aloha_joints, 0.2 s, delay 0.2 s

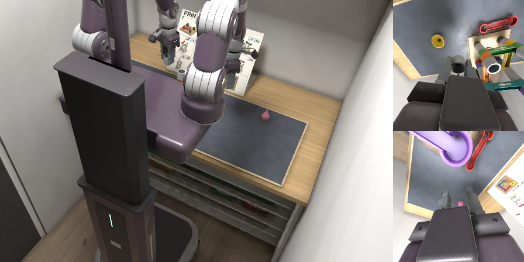R joints -8 25 38 91 0 26 -120, 427 -136 220, -2 0 -100, 78 62 -2, 41. L joints -9 18 43 91 -1 27 -13, 420 134 238, 1 1 -100, -38 -92 -1, 33. Torso joints 847. Base. Camera -679 -491 1111, 64 27 -72, 45 -89 6
[-0.155, 0.321, 0.748, 1.597, -0.016, 0.467, -0.226, 0.35, -0.143, 0.440, 0.665, 1.594, -0.002, 0.458, -2.098, 0.44, 0.847, 0.000, 0.000, 0.000]

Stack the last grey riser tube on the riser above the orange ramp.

[-0.359, 0.181, 0.676, 1.684, 0.004, 0.603, -0.041, 0.24, -0.083, 0.703, 0.669, 1.411, -0.009, 0.363, -1.630, 0.44, 0.843, 0.000, 0.000, 0.000]
